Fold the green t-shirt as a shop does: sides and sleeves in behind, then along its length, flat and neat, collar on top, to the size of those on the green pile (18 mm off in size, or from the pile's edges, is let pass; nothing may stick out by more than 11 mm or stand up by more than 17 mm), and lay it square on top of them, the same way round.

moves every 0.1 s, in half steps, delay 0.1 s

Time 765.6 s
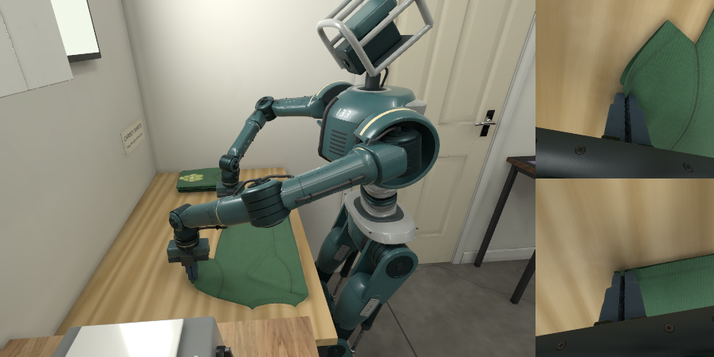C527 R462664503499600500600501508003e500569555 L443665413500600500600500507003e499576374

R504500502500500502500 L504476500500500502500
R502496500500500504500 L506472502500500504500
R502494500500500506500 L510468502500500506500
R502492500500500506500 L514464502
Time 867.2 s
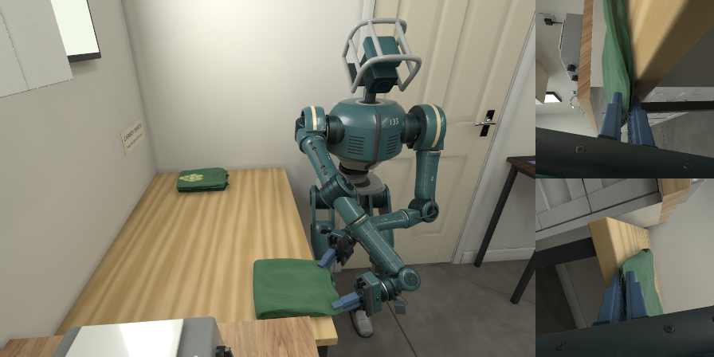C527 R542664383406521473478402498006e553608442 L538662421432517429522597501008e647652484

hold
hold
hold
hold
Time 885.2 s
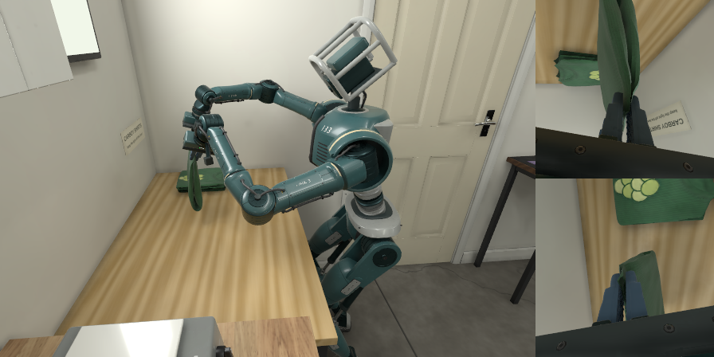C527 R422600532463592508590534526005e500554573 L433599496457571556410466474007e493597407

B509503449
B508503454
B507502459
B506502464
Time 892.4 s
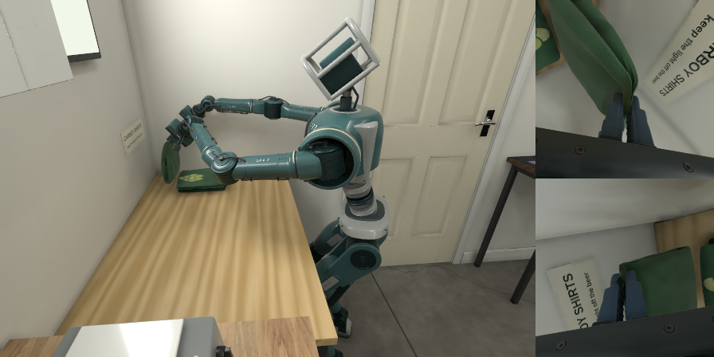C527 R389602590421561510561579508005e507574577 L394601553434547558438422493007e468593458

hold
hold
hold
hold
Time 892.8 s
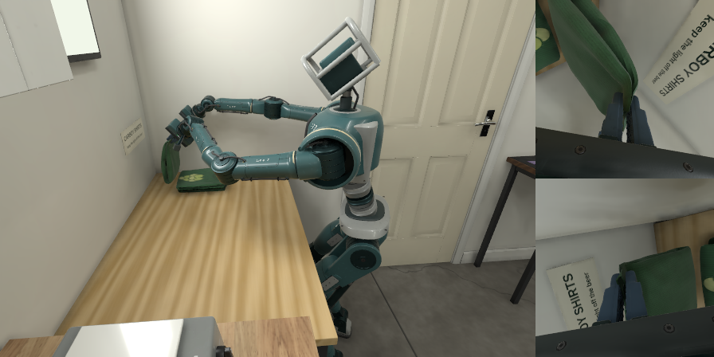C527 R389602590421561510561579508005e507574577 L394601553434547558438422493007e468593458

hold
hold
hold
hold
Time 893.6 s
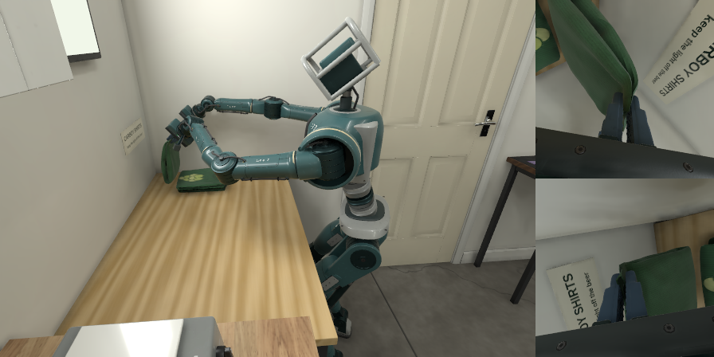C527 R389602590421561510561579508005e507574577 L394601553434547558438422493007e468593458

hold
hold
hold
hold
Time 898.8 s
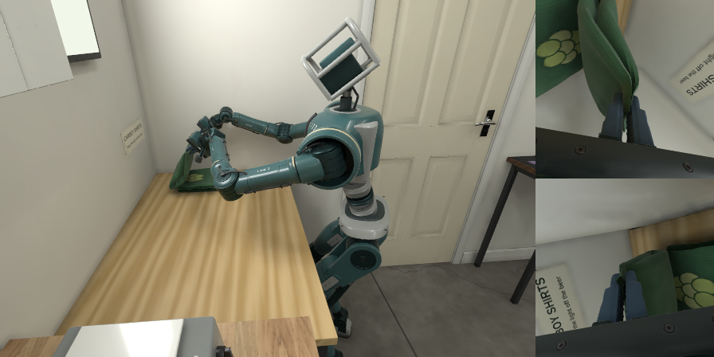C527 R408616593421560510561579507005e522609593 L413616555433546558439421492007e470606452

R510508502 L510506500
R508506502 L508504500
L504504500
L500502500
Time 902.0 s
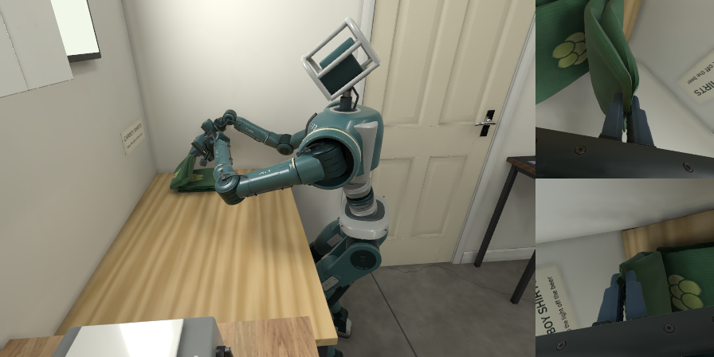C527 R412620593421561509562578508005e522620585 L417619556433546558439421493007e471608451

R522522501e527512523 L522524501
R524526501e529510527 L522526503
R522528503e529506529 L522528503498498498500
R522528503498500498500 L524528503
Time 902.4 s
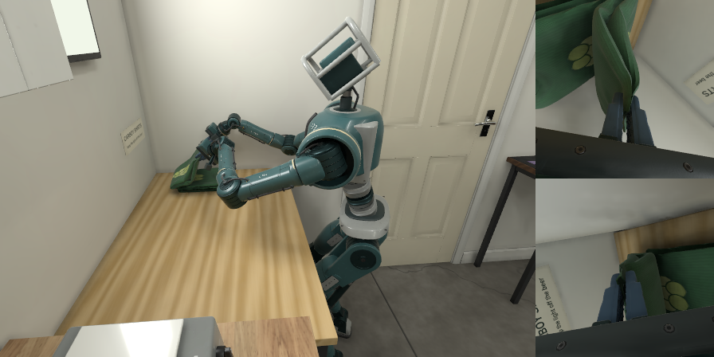C527 R417625594421561510562578508005e528622590 L422625556433547558439421493007e472611451

R522526503 L522526503500500500500
R522528501 L522528501
R522528503 L520528501
R522530503 L520530501
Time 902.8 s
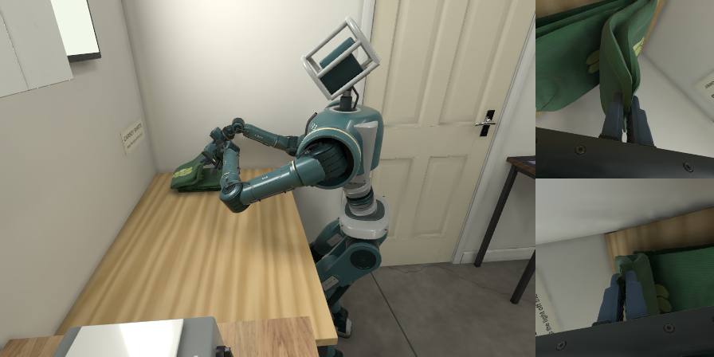C527 R422631594422562509562578507005e534625593 L427630557433547558438422493007e474615451

R520530503 L520530503500500498500
R518528501 L520530503
R520528501500500498500 L520530501
R520530503 L520530501
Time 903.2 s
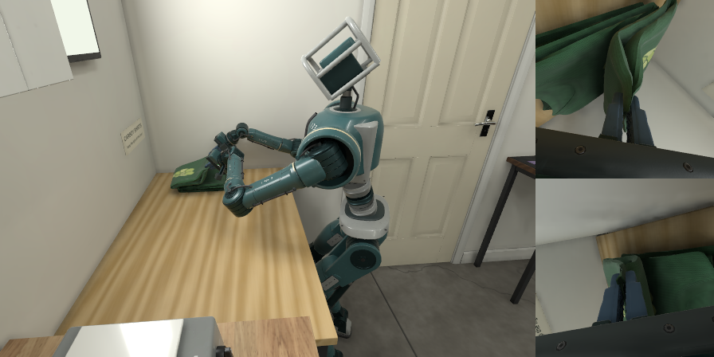C527 R426637595422562509562578507005e539629594 L431637557434548558437422492007e476619451

R518530503 L520530501
R518530501 L518530503
R518526501 L516528501
R516526501 L514524502500500500500
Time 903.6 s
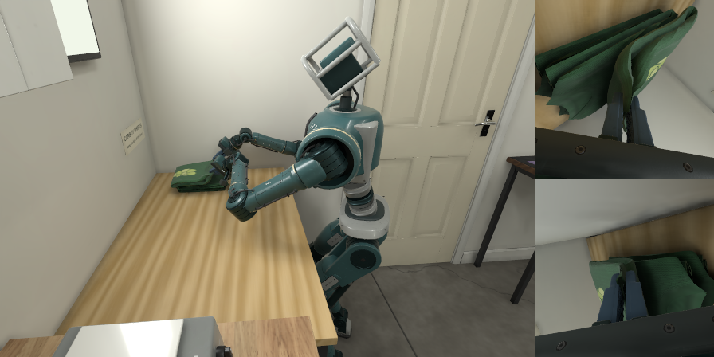C527 R430644595422562509563577507005e544632595 L436643558434548558437422493007e479623451

R512522502502500498500 L512522502
R510518502 L510518502
R506512502 L508512500500500498500
R504510500 L506510500
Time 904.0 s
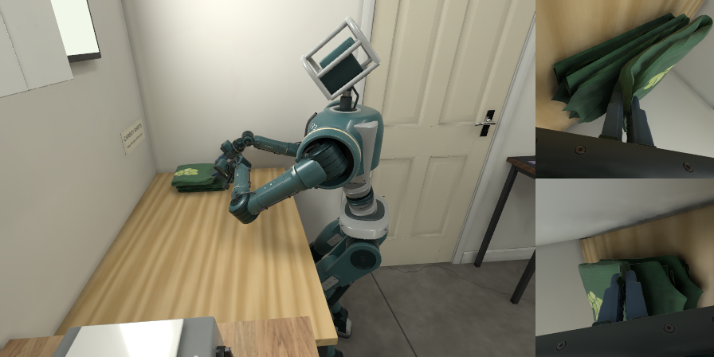C527 R433648596423563510564577508005e547633595 L438648558434548558437423493007e481626451

R504506500
hold
hold
hold
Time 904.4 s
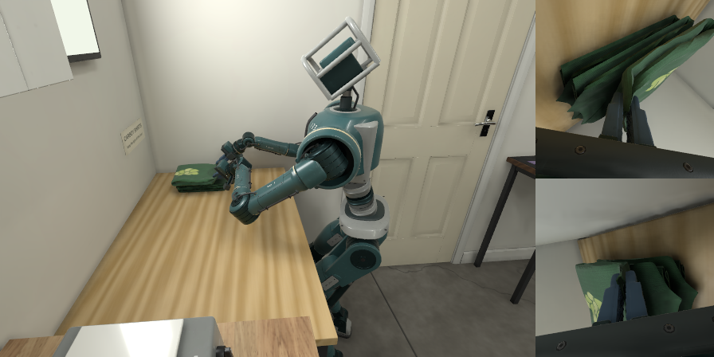C527 R434649596423563510564577508005e548634595 L439649558435549558436423492007e481626451

hold
hold
hold
hold
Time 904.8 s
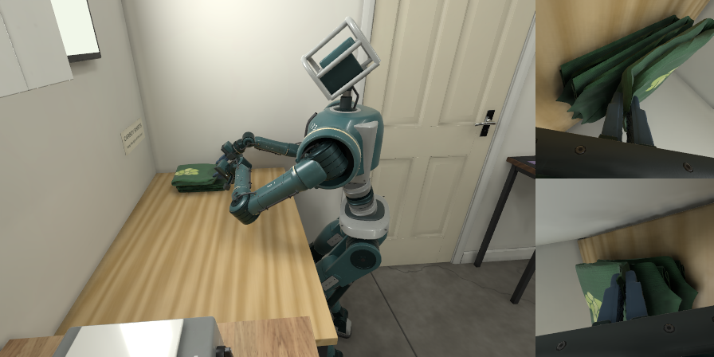C527 R433649596423563510564577508005e548634595 L439648558435549558436423492007e481626451

hold
hold
hold
hold
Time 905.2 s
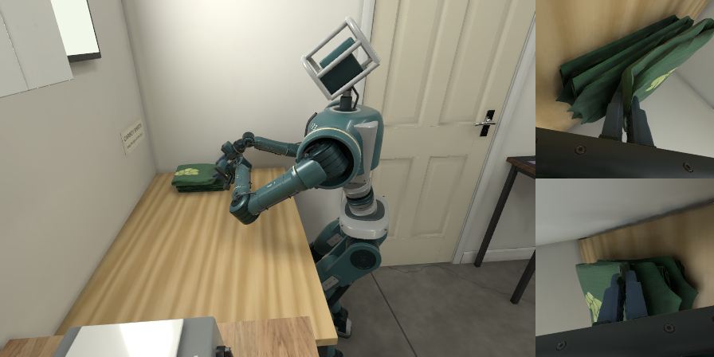C527 R433649596423563510564577508005e548634595 L439648558435549558436423492007e481626451

hold
hold
hold
hold
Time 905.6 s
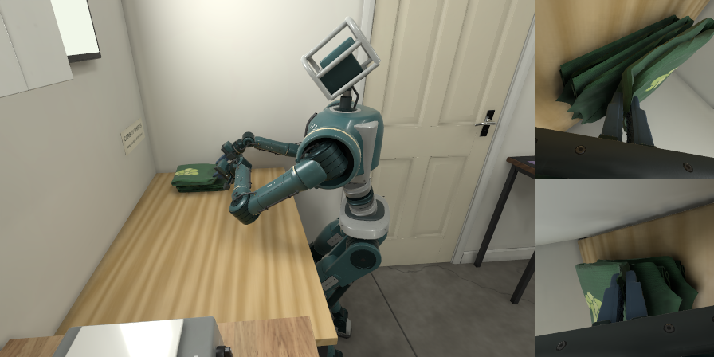C527 R433649596423563510564577508005e548634595 L439648558435549558436423492007e481626451

hold
hold
hold
hold
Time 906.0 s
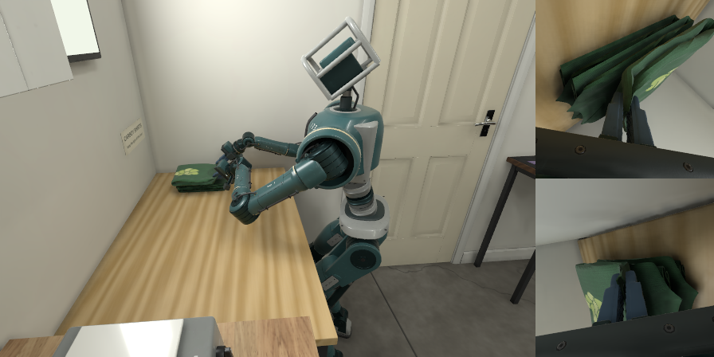C527 R433649596423563510564577508005e548634595 L439648558435549558436423492007e481626451

hold
hold
hold
hold
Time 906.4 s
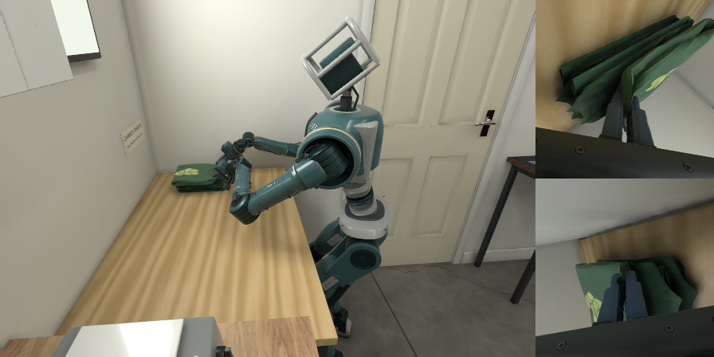C527 R433649596423563510564577508005e548634595 L439648558435549558436423492007e481626451

hold
hold
hold
hold
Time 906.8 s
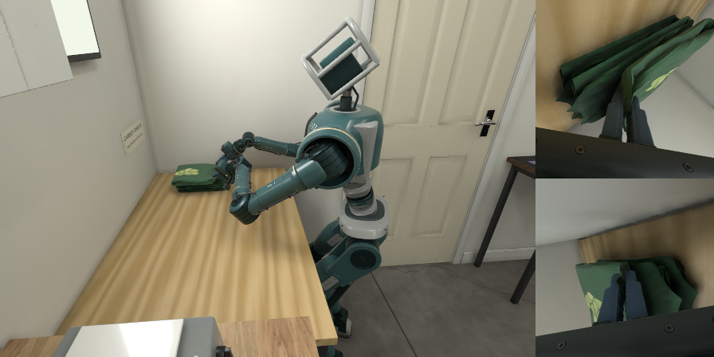C527 R433649596423563510564577508005e548634595 L439648558435549558436423492007e481626451

hold
hold
hold
hold
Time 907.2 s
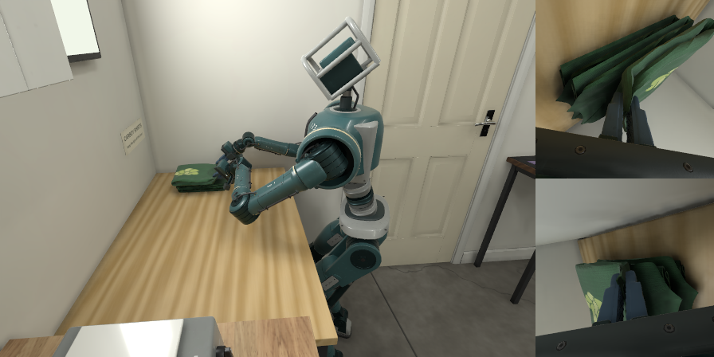C527 R433649596423563510564577508005e548634595 L439648558435549558436423492007e481626451

hold
hold
hold
hold
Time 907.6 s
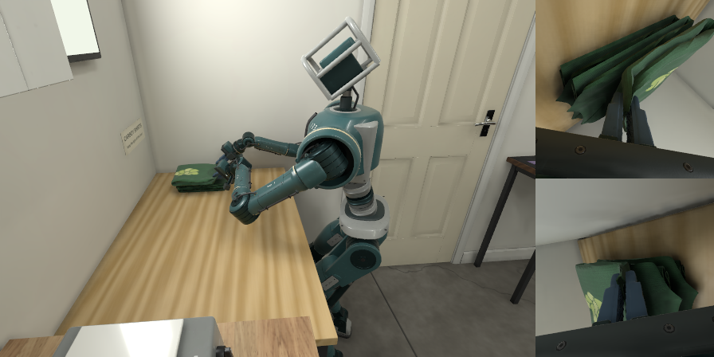C527 R433649596423563510564577508005e548634595 L439648558435549558436423492007e481626451

hold
hold
hold
hold
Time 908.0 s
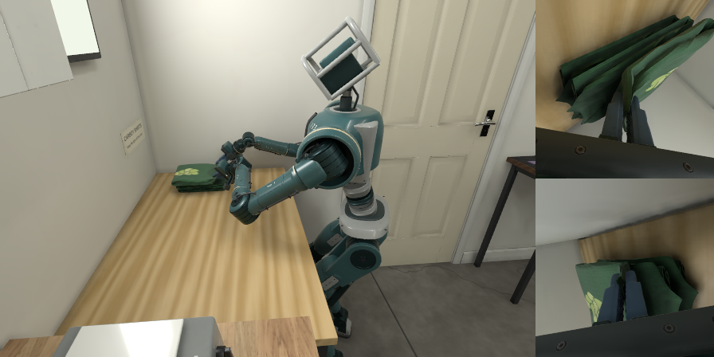C527 R433649596423563510564577508005e548634595 L439648558435549558436423492007e481626451

hold
hold
hold
hold
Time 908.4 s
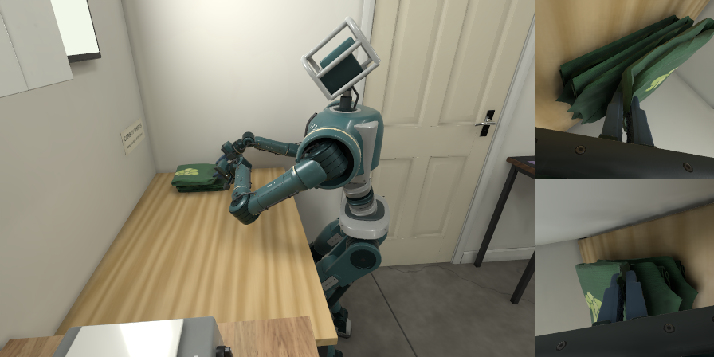C527 R433649596423563510564577508005e548634595 L439648558435549558436423492007e481626451

hold
hold
hold
hold
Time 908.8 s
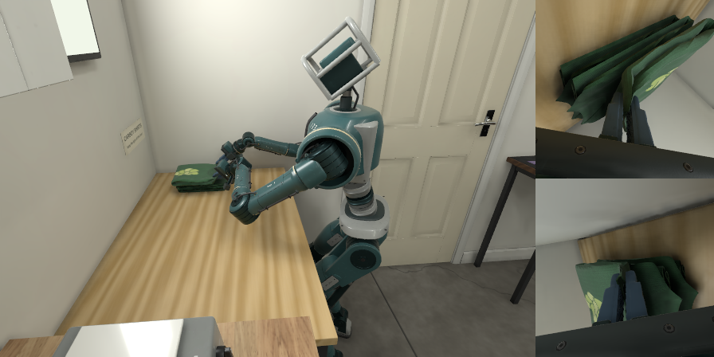C527 R433649596423563510564577508005e548634595 L439648558435549558436423492007e481626451

hold
hold
hold
hold
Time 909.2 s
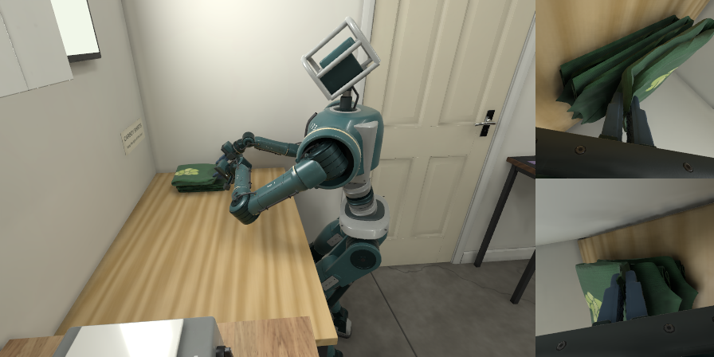C527 R433649596423563510564577508005e548634595 L439648558435549558436423492007e481626451

hold
hold
hold
R500502500 L502502500
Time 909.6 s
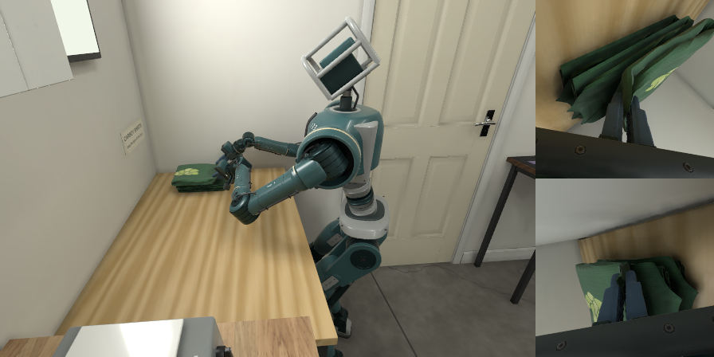C527 R433649596423563510564577508005e548634595 L439648558435549558436423492007e481626451

R502504500e502508494 L504504500
R504508500 L506506500
R504510500 L506508500
R504512500 L508508502500498500500
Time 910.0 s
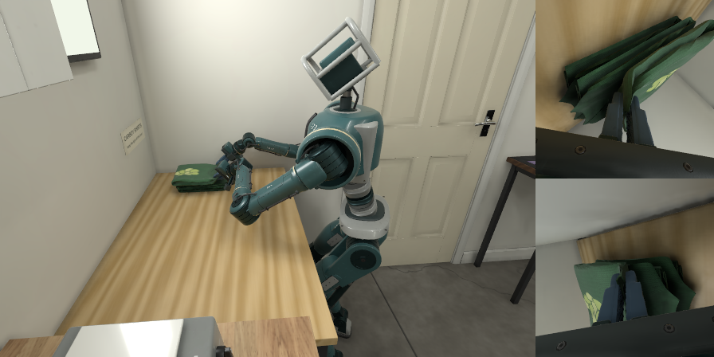C527 R434650596423563510564577508005e549635595 L439649558435549558436423492007e481627451

R506512500 L508508502
R506512500500498498500 L508508500
R506514500 L508508500
R506516500 L508510500
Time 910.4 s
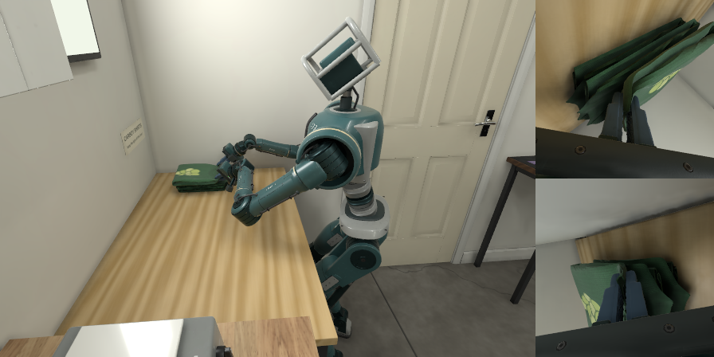C527 R435651595422562509563577509006e550636595 L441651558434548557436423492007e482628451

R500500500500500500500 L500500500
R498498500500500498500
L496498500
hold
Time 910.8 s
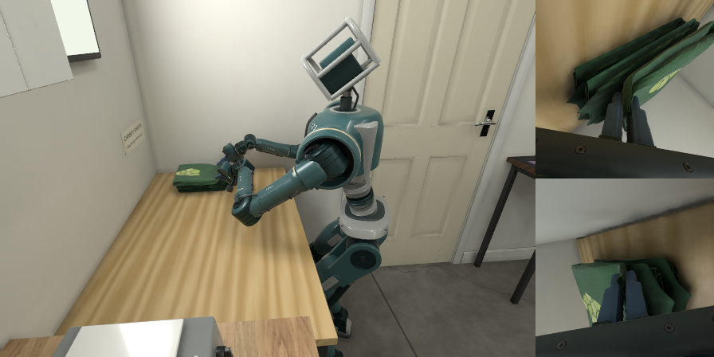C527 R435651595422562509563578509005e550636595 L441651558434548558436423492007e482629451

hold
hold
R502504502500500496500 L502500500500498500500
R504502502 L506500500
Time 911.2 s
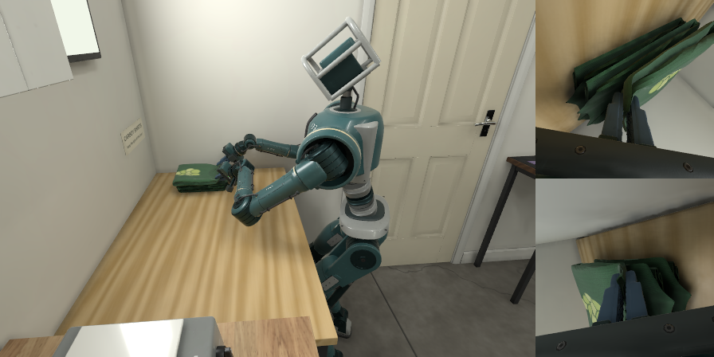C527 R435651595422562509563577509006e550635595 L441651558434548557436423492007e482628451

L508500502
R506502500 L506500502
R506502502498500496500 L506500502
R506500502 L506498500
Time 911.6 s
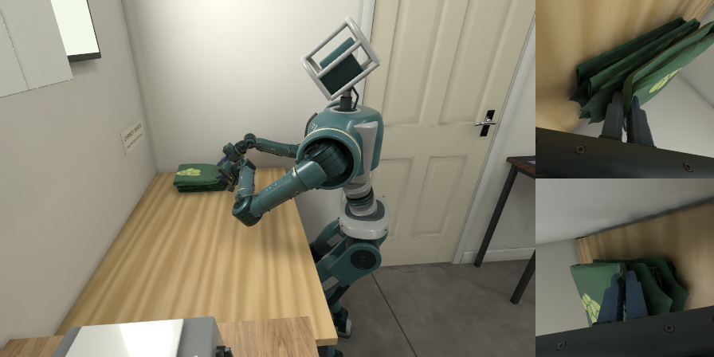C527 R435651595423563509564577508006e550635595 L442651558434548557437423491007e483629451

hold
L502500500
hold
hold
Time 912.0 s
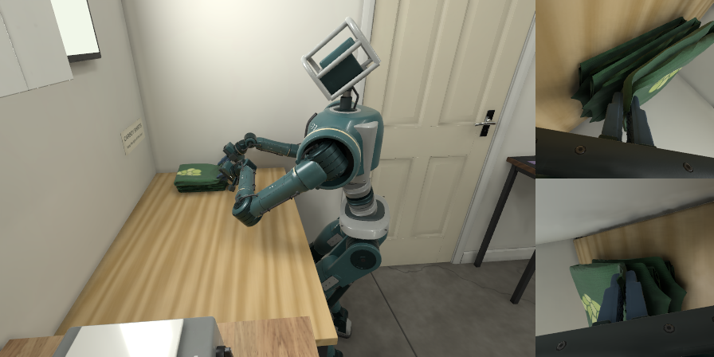C527 R436651596424564508564576508005e550635596 L443650558434548557436423491007e483629452

hold
hold
R500500500502500500510 L500500500500500500505
R498500500502500502514 L500500500500500500513
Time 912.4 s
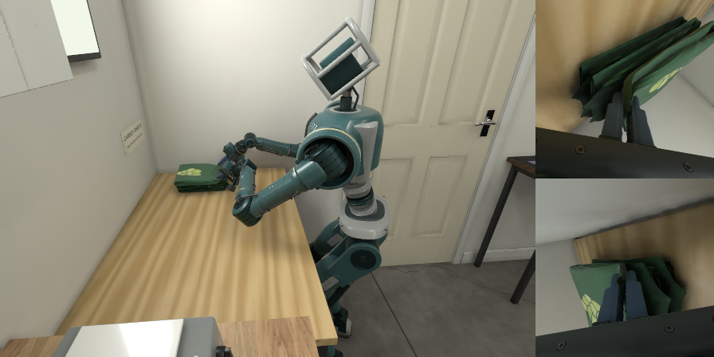C527 R436651596424564508564576508005e550635596 L443650558434548557436423491007e483629452

R498496498 L498498498
R496498498500498500509 L496498498500500500510
R494494498 L494494498
R494494498500500498508 L494496498500500498508
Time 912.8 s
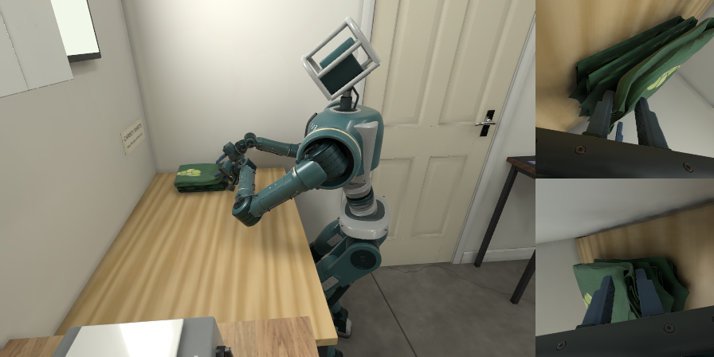C527 R435650595423563508564576509028e550635596 L443650558434548557437423491027e483629451

R492492500 L492492500
R494494500500500500509 L494494500500500500509
R494492500 L494492500
R494494500 L496494500
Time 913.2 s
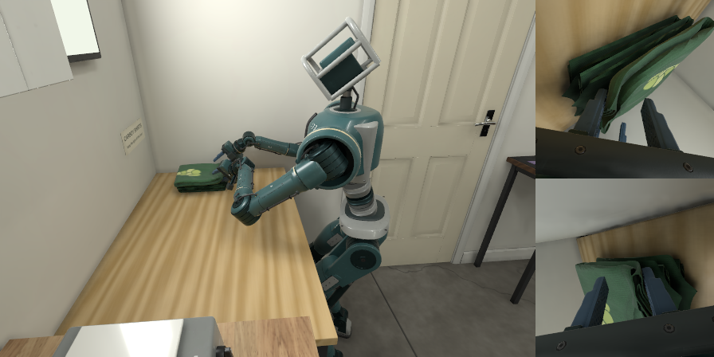C527 R434649595423564508564576509044e549634596 L441648558434548557436424491044e482628451

R494492498 L494494498
R496494498 L496494498
R500496500 L500496500
R506498500 L506498500
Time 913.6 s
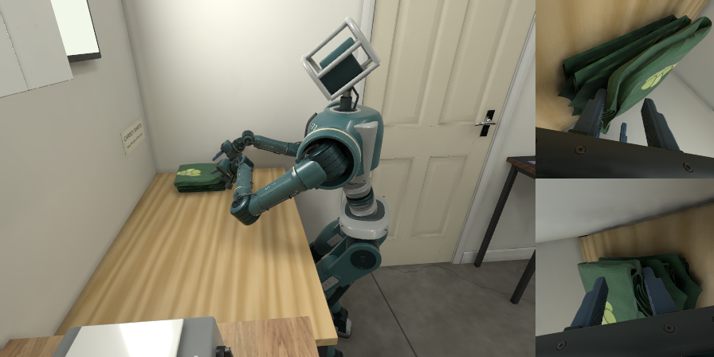C527 R433647595423564508564576509044e547633596 L440647558434548557436423491044e482627451

R512500500 L512498498
R516500497 L514500496
R518498497 L518500495
R520498497 L522500495
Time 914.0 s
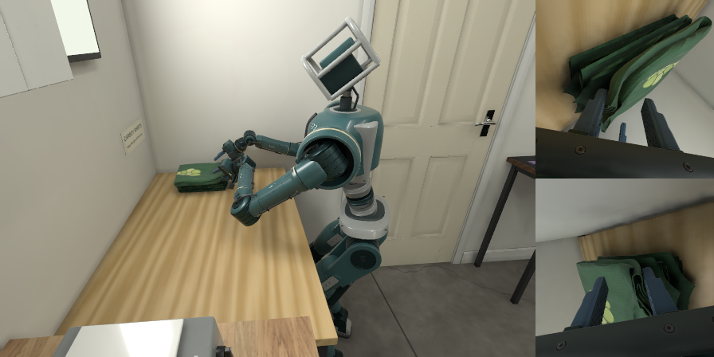C527 R436647595423563508564576509044e549634596 L443647557434548557436423491044e482628450

R522500497 L522500493
R522500497 L522500493
R522498499 L522498495
R522500497 L522498495
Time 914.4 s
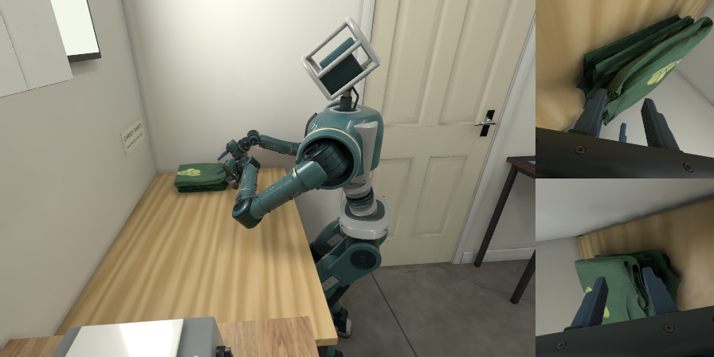C527 R440647594423563508564576509044e553634598 L448646556434548557436423491044e483630449

R522500497 L520500495
R522498497e520508499 L522500493
R522498497 L522500493
R522500497 L522498495
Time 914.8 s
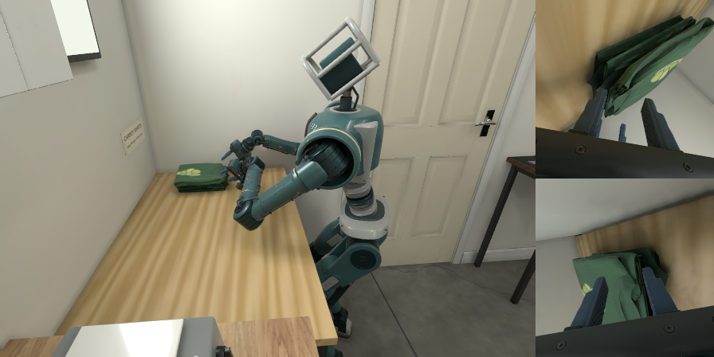C527 R445646594423563508564576509044e558635599 L453646554434548557436423491044e484631448

R520500499 L518500495
R516500499 L516500497
R512500498 L512500498
R508498498 L510500500
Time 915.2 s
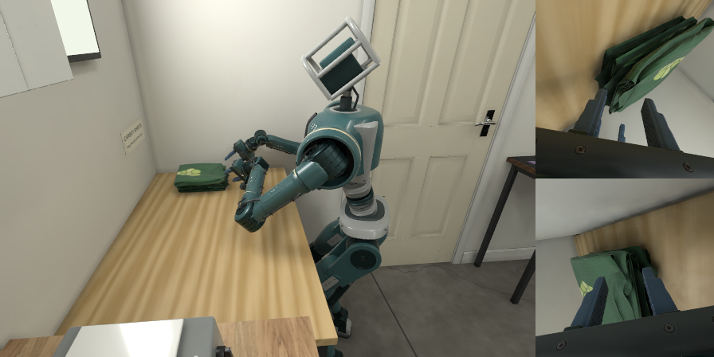C527 R449646594423563509564576509044e562636600 L456646554434548557436423491044e485632448

R504500500
hold
hold
hold
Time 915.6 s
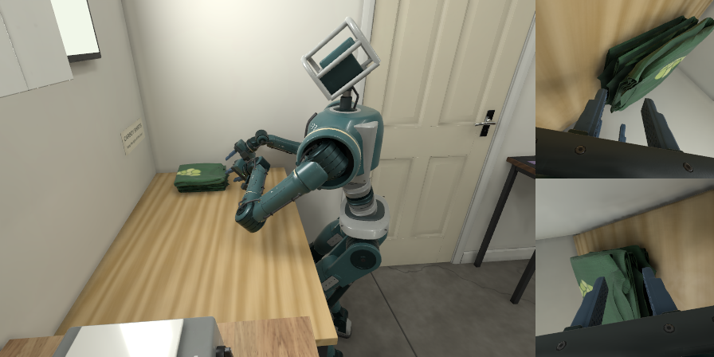C527 R450646593423563508564576509044e563636600 L457646553434548557436423491044e485633448

R500498498 L500494498
R500494498 L500490498
R502490496 L502486496
R502488494 L502484496
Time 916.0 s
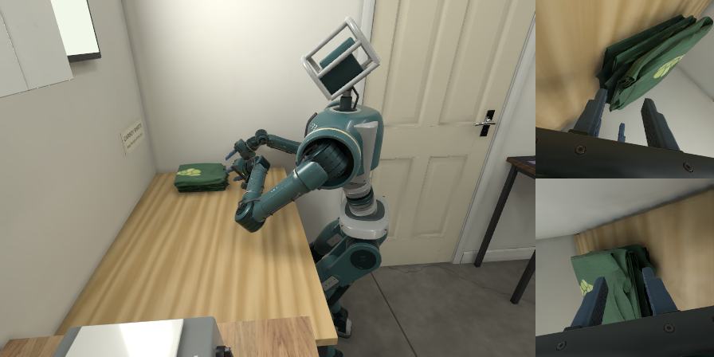C527 R450645593423563508564576509044e562636600 L457645553434548557436423491044e485632448

R502484492 L502478496
R502482492 L502474496498500502500e488486500
R502480492494504502500 L502472494494504506500
R502478490488506502500 L502468492488508512500
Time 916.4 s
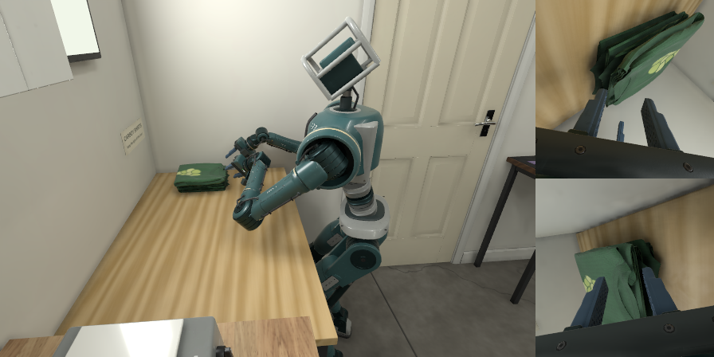C527 R451642591423563508564576509044e561635600 L458640552433548557437423492044e484631448

R502476486480510503500 L502464492483512519500
R500472486476512505500 L502462492479516525500
R500472486474512505500 L500462492477516525500
R500472488472512505500 L500462492477516527500
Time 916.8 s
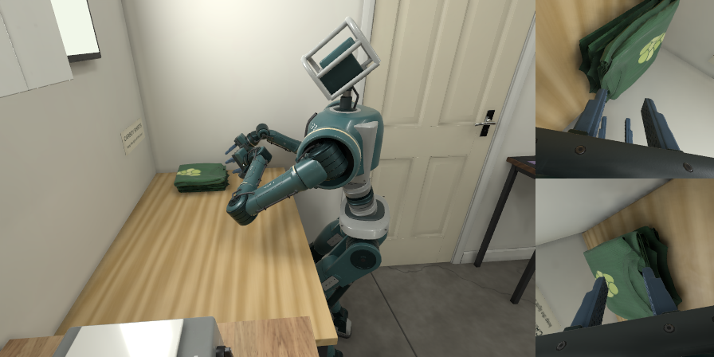C527 R451636589422562505562578492044e560636599 L458632550432545557450414509044e479625447

R500474488472512505500 L500464494479516527500
R500474488474514505508e489514480 L498464492479516527508
R500474488474514505500 L496462492477516525500
R498474488474512505511 L496462492477518525512
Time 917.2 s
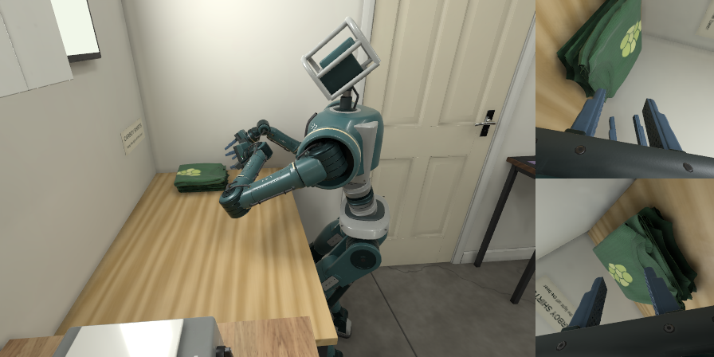C527 R451631586420560500557576470052e558638596 L458624549430541559470409528052e474617446

R498472490474512505500 L494464492477518527500
R496472490474514507507 L492464492477516527506
R494474488474514507500 L490464492477516525500
R492474490472512505507 L488464492477516525507
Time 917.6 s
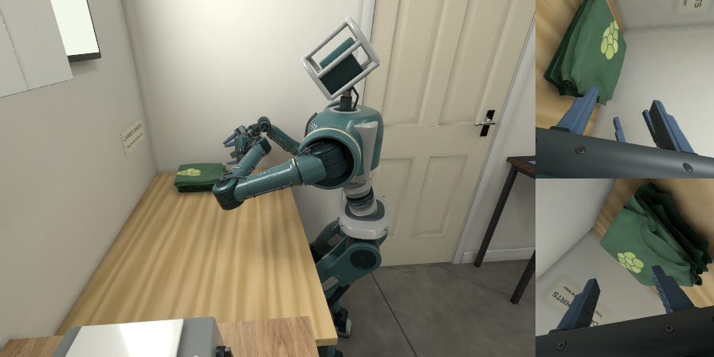C527 R450624583417556496549570448066e554640591 L456615547430537561496413549065e469605443

R492472490472512505500 L486464492479516527500e483446483
R490472490474512505507 L484464493479516527507e485448478
R488472490474512505500 L484466493477516525500
R488474490474514505506 L482466493477516525506
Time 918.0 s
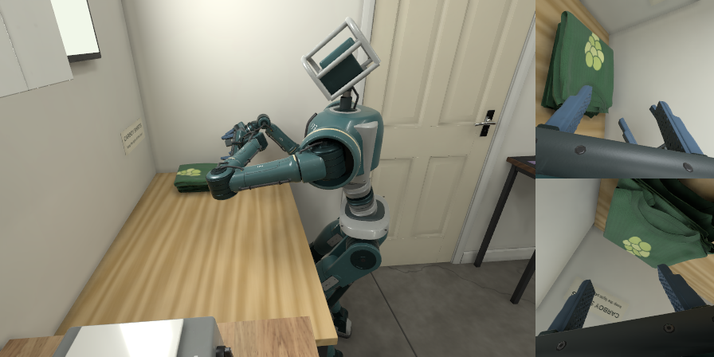C527 R448619582415552493542560432080e551641588 L453608545430534563516422560079e467597440

R488472490474514505500e475506471 L482466493477518527500
R486472490474512507507 L480466491477518527507
R484474491474512505500 L478466491479516525500
R484474493474514505507 L476468491479516525507
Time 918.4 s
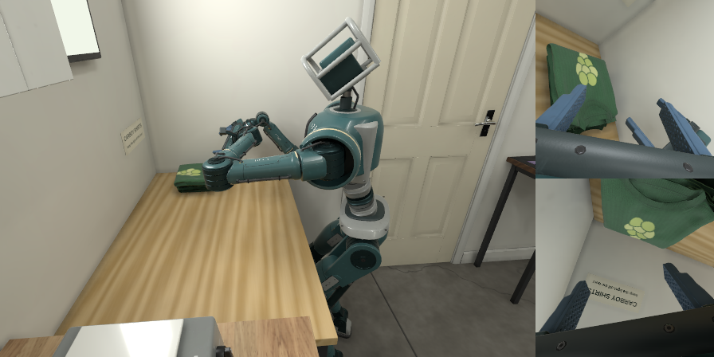C527 R445613580412547491533547418093e545642583 L449601543432532566539439569092e465587435

R482472493474514505500 L474466491477516527500
R482474493474512505506 L474466491477516527507
R482474493472512505500 L474468493477516525500
R480472493472514507504 L472468493479516525503
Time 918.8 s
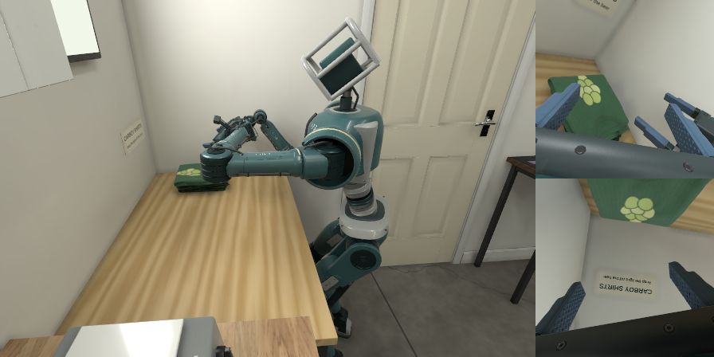C527 R441607578410543491523530407106e540641578 L443594542434530569558460572106e465578430

R480474493476512507500 L470470491479516525500
R482478493478510505500e477494469 L472474491481516523500
R484480497480510505500 L476478493483512521500
R486482496482510503500 L480480495485510519500
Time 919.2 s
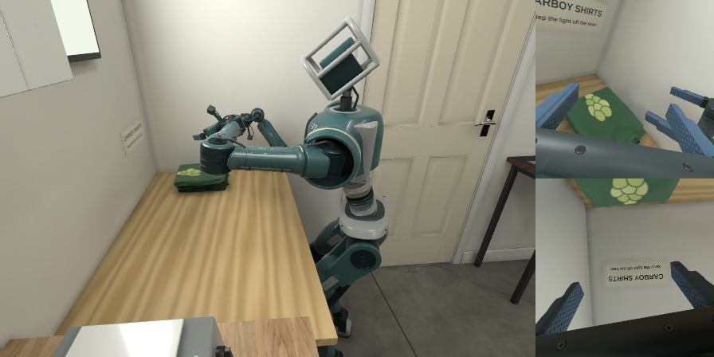C527 R437602576408537492514513402110e535640572 L437588540437529572571483568109e467570425

R488486496486508502500 L482484497486510514500
R488488496488506502500 L484486497490508512500
R490490498490504502500 L488488496492506508500
R494492498492504502500 L490492496494504506500
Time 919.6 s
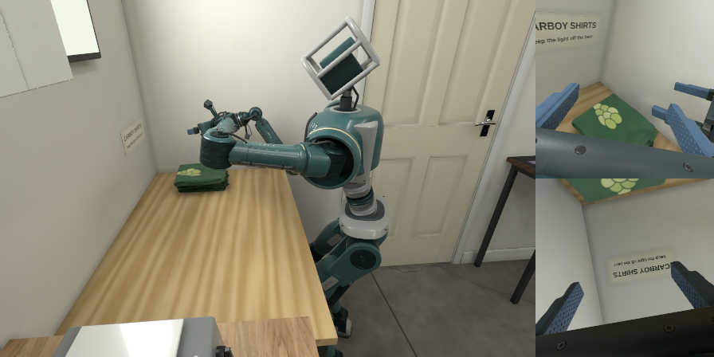C527 R434599576407535493509503400110e531639568 L433585539439529574576497564109e468565423

R498496500 L494496498496502504500
hold
hold
hold
